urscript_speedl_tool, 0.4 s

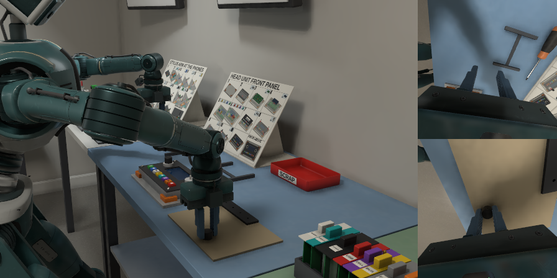R -5 483 928, 0 100 1, 89 0 46, 22. L -193 377 1550, 0 100 1, 87 0 50, 43. Base. Camera 507, 0 27 96, 100 0 0

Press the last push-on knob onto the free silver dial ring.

speedl(in_tool([0.014, 0.006, -0.128, 0.00, 0.00, 0.00]), a=5) # right
rq_move(255) # right
speedl(in_tool([0.000, 0.000, 0.000, 0.00, 0.00, 0.00]), a=5) # left
rq_move(156) # left
set_base([0.000, 0.000, 0.000])
